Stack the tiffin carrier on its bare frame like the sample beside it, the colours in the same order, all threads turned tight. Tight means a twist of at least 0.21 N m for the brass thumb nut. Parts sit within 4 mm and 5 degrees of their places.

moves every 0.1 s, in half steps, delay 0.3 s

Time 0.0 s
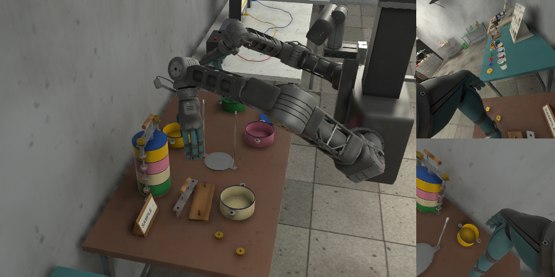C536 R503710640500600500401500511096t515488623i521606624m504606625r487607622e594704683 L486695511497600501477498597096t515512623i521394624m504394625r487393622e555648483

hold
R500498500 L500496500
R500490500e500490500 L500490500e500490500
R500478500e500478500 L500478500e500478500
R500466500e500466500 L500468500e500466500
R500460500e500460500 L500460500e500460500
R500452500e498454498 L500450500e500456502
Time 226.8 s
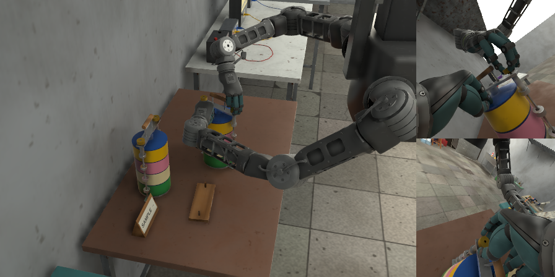C536 R526714594500600500526500404026t515526624i524567626m506567626r490540565e587660669 L503725594511574567486568428000t515454620i524451625m506450626r490459563e559702488

Rt501503499i499498499m500498499
R502504500500502500500t501510498i499496499m500495498r500500498
R502502500500508500500t501517495i498494497m500492497r500500497
R502502500500540500500i499492498m499491497r500500497
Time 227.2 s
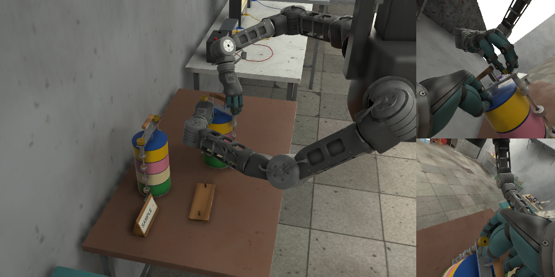C536 R526714594500600501526501403022t515527624i524563626m506565625r490540566e586659669 L503725594511574567486568428000t515454620i524451625m506450626r490459563e559702488

R502502500500578500500t501513496m499492497r500500497
R504502501500594500500t501511497i499493498r500500497
R502502500500592500500t501513496i498492497r500500497e556482528
R502502500500586502500t501515496m500491497r500500497
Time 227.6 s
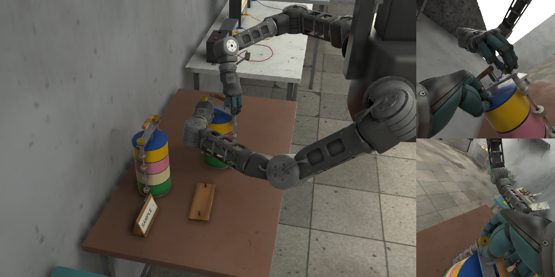C536 R525715594500600501497501400019t515530624i524563626m506565625r490540562e592658673 L503725594511574567486568428000t515454620i524451625m506450626r490459563e559702488

R504502501500582502500i498491497r500501497
R502502500500576500500m500491497
R502500500500552500500r500501498
R502500502500524502500
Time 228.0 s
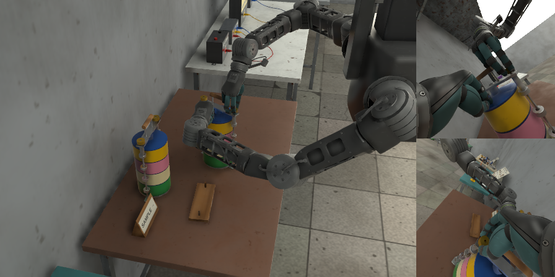C536 R526715594500600501438501421019t515530624i524563625m506565625r490540559e602655677 L503725594511574567486568428000t515454620i524451625m506450626r490459563e559702488

hold
R502500502500500500500t501516495r500501499
hold
Rt501513496i498493498m500492497
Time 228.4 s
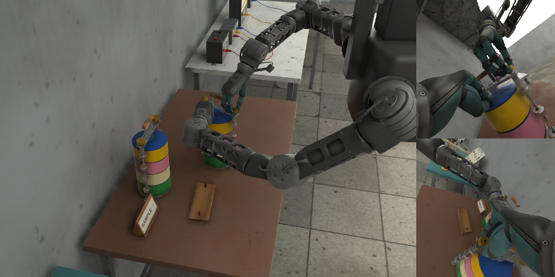C536 R525714594499600501421500438019t515530624i524563625m506565625r490541557e603656677 L503725594511574567486568428000t515454620i524451625m506449626r490459563e559702488

R502502500500496498500t500506499i499497499m500497499
R502502500500488498500t500499500i500501500m500501500r500499501
R502502500500466498500t500497500i500503500m500503500
R502502500500440500500t500497500i500503500m500503500
R502502500500424500500
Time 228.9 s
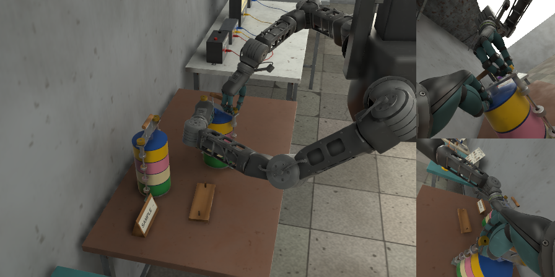C536 R525714594500600501423500437020t515529624i524563625m506565625r490542556e603656677 L503725594511574567486568428000t515454620i524451625m506449626r490459563e559702488

R502502498500416500500
R502502498500412498500i500501500r500500501
R502500498500406498500
R504500499500404500500e435514464
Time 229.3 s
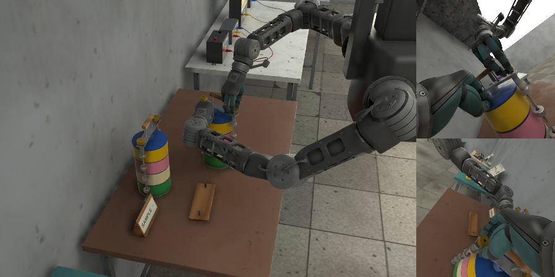C536 R525715594500600501457501410027t515526624i524567625m506568626r490541557e598657676 L503725594511574567486568428000t515454620i524451625m506449626r490459563e559702488

R504500499498434500500r500499502
R502502498500474500500r500499505
Rr500499506
R504502499500500500500i500501500r500500505
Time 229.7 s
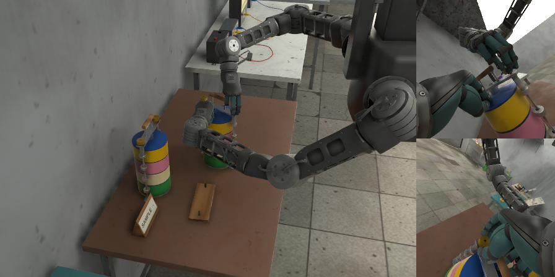C536 R525714594500600501522501402027t515526624i524568625m506569626r490541558e587660670 L503725594511574567486568428000t515454620i524451625m506449626r490459563e559702488

Rr500500503
Rr500500502
Rt500505500i500495500m500495500
Rm500494500
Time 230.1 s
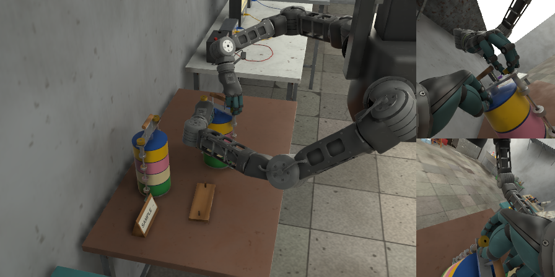C536 R525714594500600500527500404028t515526624i524568625m506569626r490540564e586660669 L503725594511574567486568428000t515454620i524451625m506449626r490459563e559702488

R502502500500502500500t500505500i500494500m500494500
Rt500501500i500499500m500499500
R502502498500502500500t500507498i499496499m500496498
Rt501514496i498493498m500493497r500500497
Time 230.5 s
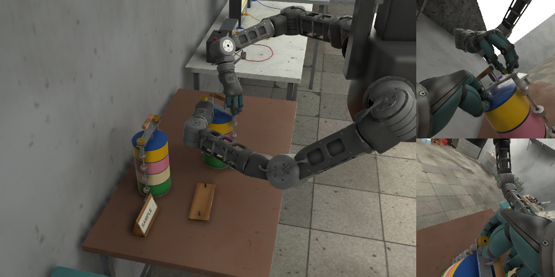C536 R525714594500600500526500403022t515528625i524565626m506565626r490540566e587660669 L503725594511574567486568428000t515454620i524451625m506449626r490459563e559702488

R504502499500506500500t502518494i498491497m500491496
R504502501500540500500r500500497
R502502500500578500500t502518494i499491497m499490496r500500497
R504502501500594500500t501512497i499494499m499493498e561478533
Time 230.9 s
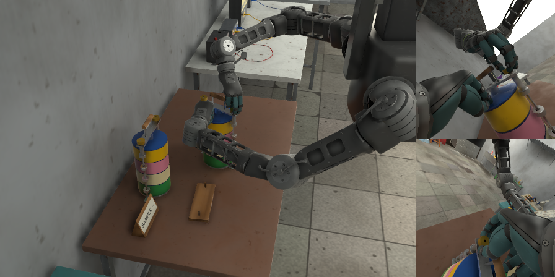C536 R525715594500600500525501403020t515529624i524564626m507564626r490540564e587660669 L503725594511574567486568428000t515454620i524451625m506449626r490459563e559702488

R502500498500590500500t501514496i499492498m499492497r500500497
R502500498500584500500t501515496m500491497r500501497
R502502498500580500500t501517495i498490497m500490496
R502502500500578502500r500501498
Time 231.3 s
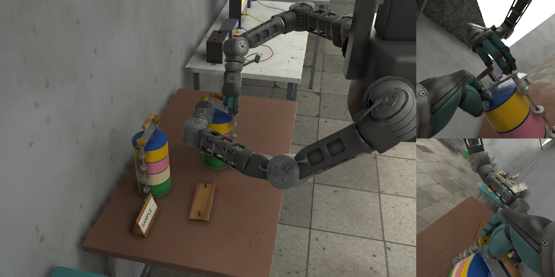C536 R525715594500600501465501406020t515529624i524564626m506565626r490540560e598656676 L503725594511574567486568428000t515454620i524451625m506449626r490459563e559702488

R502500500498556502500t502518495i498491497r500501498
R502500500498526500500
R502500500500506500500t502514496i499493498m499492497r499501499
Rt501513496i499494498m499493497r499501499
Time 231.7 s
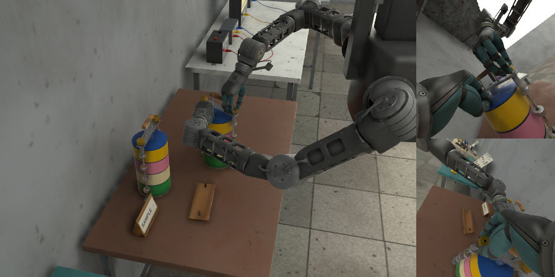C536 R525715594500600501423500436020t515529624i524563626m507564625r490542557e603656677 L503725594511574567486568428000t515454620i524451625m506449626r490459563e559702488

Rt502515496i499493498m499492497
Rm500492497
R502500500500496500500t501507499i499497499m500496499
R502502500500490500500t500499500i500501500m500501500
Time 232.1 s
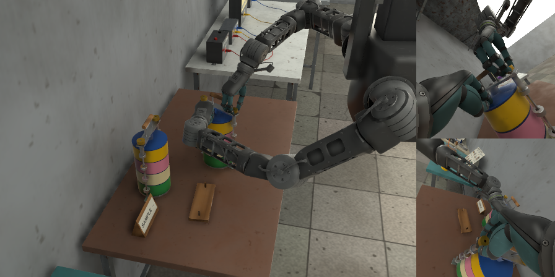C536 R525715594499600501421500438020t515529624i524564625m506564625r489543556e603656677 L503725594511574567486568428000t515454620i524451625m506449626r490459563e559702488

R502502500500468498500t500497500i500503500m500503500
R502502500500442498500t500496500i500504500m500504500
R502502500500426500500
R504502499500418500500t500499500i500501500
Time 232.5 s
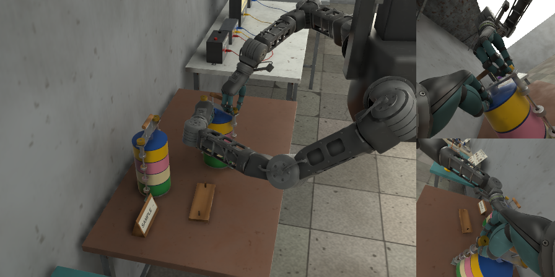C536 R525715594499600501425500434023t515528625i524565626m506565626r489543556e603656677 L503725594511574567486568428000t515454620i524451625m506449626r490459563e559702488

R504502499500412500500i500501500r500499501
R503500496500406498500r500499502
R502502498500404498500r501499505
R503500496498432500500r501498506
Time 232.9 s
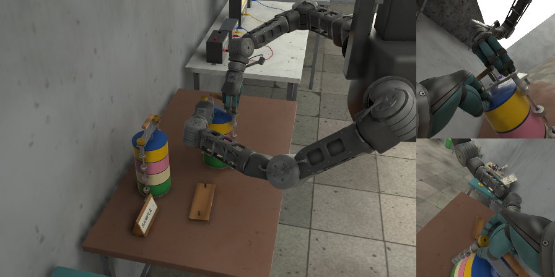C536 R525715594500600501478501402029t515525625i524568626m506569626r489543556e596657675 L503725594511574567486568428000t515454620i524451625m506449626r490459563e559702488

R504502499500470500500i500499500r500498506
Rr500499505
R504502499500500500500
R502500498r500500502
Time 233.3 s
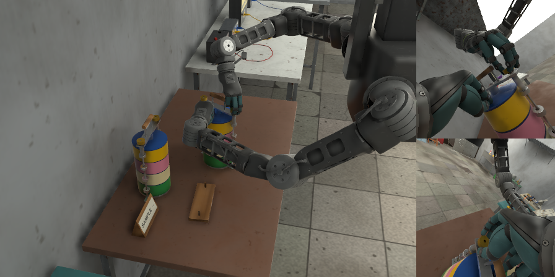C536 R525714594500600500526500403029t515525625i524569626m506569626r490540562e587660669 L503725594511574567486568428000t515454620i524451625m506449626r490459563e559702488

Rt500504500i500496500m500495500
Rt500506500i500494500m500494500r500500501
R504502499500502500500i500494500m500494500
Rt500501500i499498500m500498499
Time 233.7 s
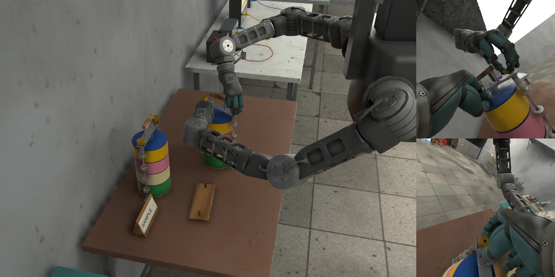C536 R525714594500600500526500404027t515526625i524567626m506568626r490540566e587660669 L503725594511574567486568428000t515454620i524451625m506449626r490459563e559702488

R502502500500502500500t500507498i499496499m500496498r500500499
R502502500500502500500t501513496i499493498m500493497r500500497
R502502500500506500500t502518494i499491497m500490496
R502502498500536500500i498491497r500500497
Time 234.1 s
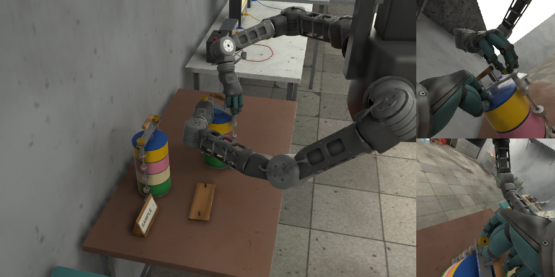C536 R525714594500600500525500403022t515528625i524565626m506565626r490540566e587660669 L503725594511574567486568428000t515454620i524451625m506449626r490459563e559702488

R504502499500574500500i498490497m500489496r500500497e553484532
R504502501500594500500
R504500501500592500500m499490496r500500497
R504500501500586500500
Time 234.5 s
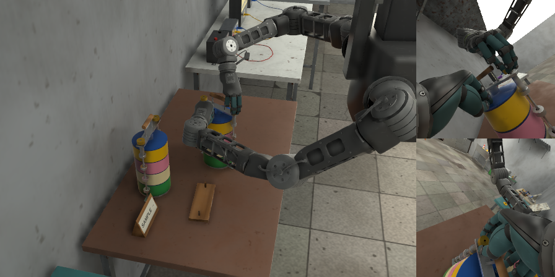C536 R525715594500600501499501400019t515530624i524564626m506564626r490540562e592659673 L503725594511574567486568428000t515454620i524451625m506449626r490459563e559702488

R504502501498582500500t502517495r500501497
R502502498498578500500
R502500498500556500500
R502500498500526500500m500491497r500501498
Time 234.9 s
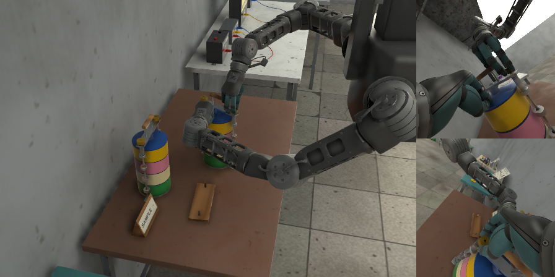C536 R525715594500600501439501421019t515530624i525564626m506564625r490540559e602656677 L503725594511574567486568428000t515454620i524451625m506449626r490459563e559702488

hold
R502500500
Rt502516495i498491497m500492497r500501499
R502500500500496500500t501507499i499496499m500496499r500501500
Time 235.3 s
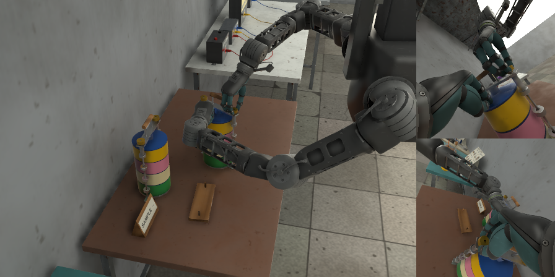C536 R525715594500600500421500439019t515530624i525563626m506564626r490542556e603656677 L503725594511574567486568428000t515454620i524451625m506449626r490459563e559702488

R502500498500490500500t500499500i500501500m500501500r500500501
R502502498500470500500t500498500i500503500m500503500r500499501
R504502499500442500500t499496500i500504500m500504500
R504502501500424500500
R502502500500416500500t500499500i500503500m500502500
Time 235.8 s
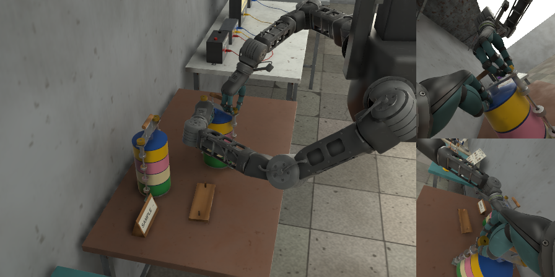C536 R525714594500600500425500434022t516528625i525565626m506564626r490542556e603656677 L503725594511574567486568428000t515454620i524451625m506449626r490459563e559702488

R502502498500412500500r500499504
R503500496500406500500i499500500r500499505
R504502499500404500500r500499506e433510464
R504502499500432500500r500500505
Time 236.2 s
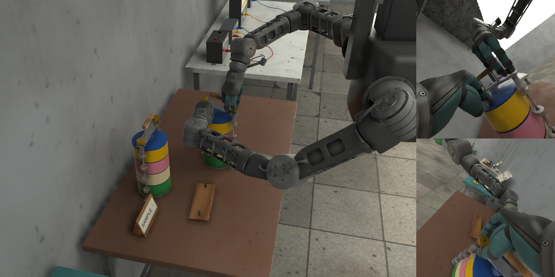C536 R525715594500600501471500404028t515525624i525569626m506568626r490542557e596658675 L503725595511574567486568428000t515454620i524451625m506449626r490459563e559702488

R502500498500470500500r500500504
hold
hold
R504502501t500504500i500495500m501495500r500500501
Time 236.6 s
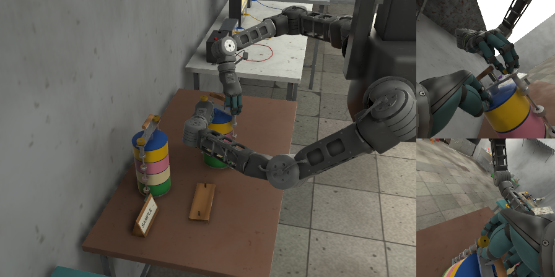C536 R525715594500600500526500403028t515526624i524568626m506568626r490540564e587660669 L503725594511574567486568428000t515454620i524451625m506449626r490459563e559702488

R504504501500502498500t500505500i500494500m501494500
R504504499500504498500t500505500i500493499m500494499
Rt500502499i500497499m500497498
Rt501510497i499495498m500495497r500500498
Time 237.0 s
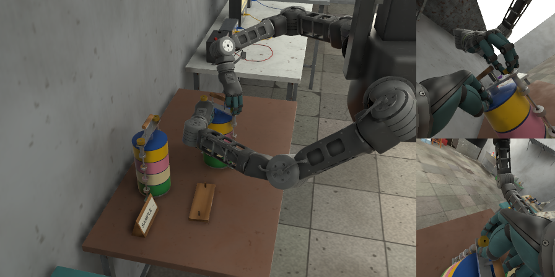C536 R525714594500600500526500404024t515527624i524566626m506566626r490540566e587660669 L503725595511574567486568428000t515454620i524451625m506449626r490459563e559702488

R502502500500508500500t501516495i499493498m500493497r500500497
R502502500502544500500t501513497i499495499m500494498
R504502501502582500500r500500497
R504502501500594502500t501511497i499494498r500500497
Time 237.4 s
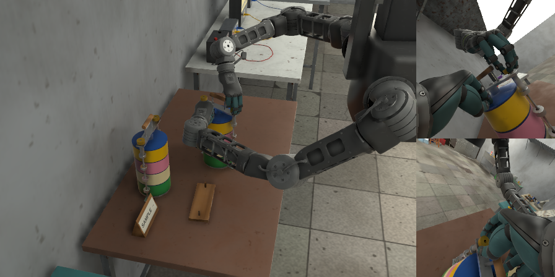C536 R525715594500600500523500403020t515529624i524563625m507564625r490541564e587660670 L503725594511574567486568428000t515454620i524451625m506449626r490459563e559702488

R504502499498590502500t501513496m499492497
R502502498500586500500t501514496i498492498m499491497r500500497
R502502498500582500500t502516495
R502500500500574500500r500501497
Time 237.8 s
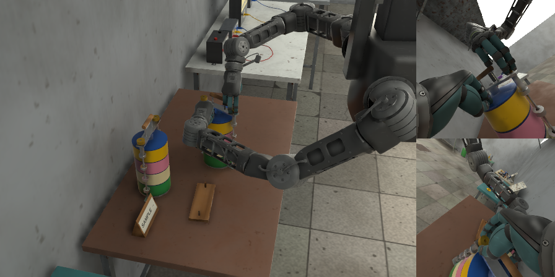C536 R525715594500600501462501407020t515529624i524563625m507565625r490541561e599658676 L503725594511574567486568428000t515454620i524451625m506449626r490459563e559702488

R502500500498550502500i499492497
Rr500501498
R502500500500504500500t501514496i499493498r500501498
Rt501511497i499495498m500494497
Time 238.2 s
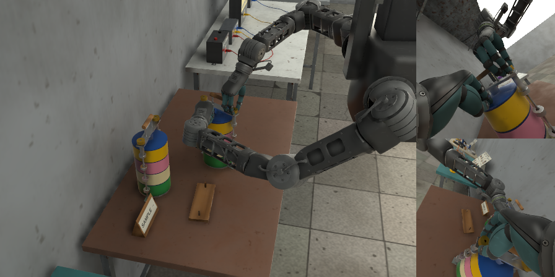C536 R525715594500600501422500437019t516530624i524563626m506564625r490541558e603657677 L503725594511574567486568428000t515454620i524451625m506449626r490459563e559702488

Rt501509498i499496499m500495498
R502502500500496500500t500503499i500498499m500498499r500500501
R502502500500488500500t500499500i500501500m500501500
R504502501500464498500t500498500i500503500m500503500
R504502501500438498500t500497500i500503500m500503500
